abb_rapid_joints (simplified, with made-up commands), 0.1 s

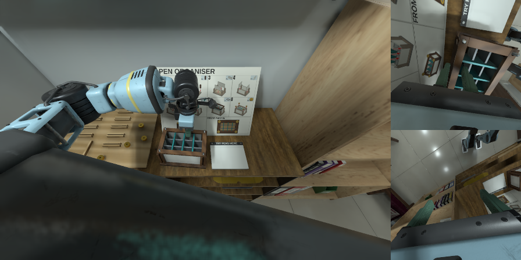R joints 18 120 29 130 -50 90 -132, 290 -321 359, 0 0 -100, 0 100 0, 110. L joints 90 33 -78 107 -104 96 -8, 447 127 104, 0 0 -100, -98 -18 0, 29. Torso joints 471. Base. Head 15 53. Camera 141 19 542, 58 15 -80, 26 -97 0
T_ROB_R: MoveAbsJ [17.6,119.9,28.9,130.0,-49.6,89.8,-132.1], v10, fine, tool0;
T_ROB_R: g_MoveTo 110.0;
T_ROB_L: MoveAbsJ [90.4,32.9,-78.5,106.7,-103.8,95.9,-8.1], v10, fine, tool0;
T_ROB_L: g_MoveTo 28.9;
Set_torso [470.9];
Set_base [0.0,0.0,0.0];
Set_head [14.9,53.3];

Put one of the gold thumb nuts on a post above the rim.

T_ROB_L: MoveAbsJ [90.9,32.9,-78.1,107.1,-103.2,96.5,-7.8], v20, fine, tool0;
Set_base [0.0,0.1,0.0];
